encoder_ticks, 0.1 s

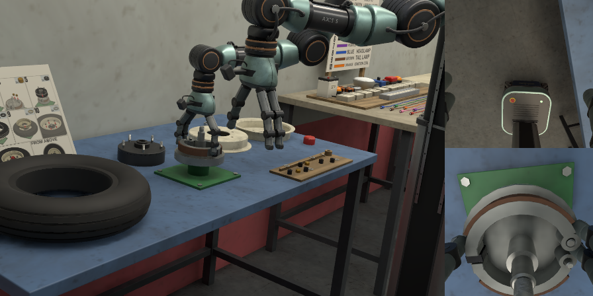R joints 15 15 71 14 -86 68, 498 -355 96, 1 0 -100, 30 -95 0, 102, tips 0 -60 146, 12 60 147, -12 59 147. L joints 49 -15 45 -10 -96 101, 638 91 256, 0 0 -100, 0 -100 0, 126, tips 0 75 145, 12 -74 147, -12 -74 147. Torso joints 880. Base. Camera 1285 995 528, -52 -81 -27, -85 52 9
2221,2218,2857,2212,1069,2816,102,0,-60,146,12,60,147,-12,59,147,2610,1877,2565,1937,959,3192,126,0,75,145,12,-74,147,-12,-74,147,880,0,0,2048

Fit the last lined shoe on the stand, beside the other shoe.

2222,2217,2845,2211,1079,2814,87,0,-37,147,12,41,148,-12,43,149,2610,1877,2565,1936,959,3192,126,0,75,145,12,-74,147,-12,-74,147,880,0,0,2048
